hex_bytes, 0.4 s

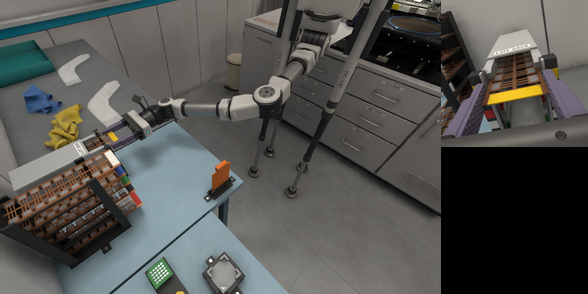R -356 508 489, -74 2 -68, -68 2 74, 65. Base. Camera 1519, 1 74 67, 100 -1 0

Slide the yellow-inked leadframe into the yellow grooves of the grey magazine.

800800800800800800323800800800
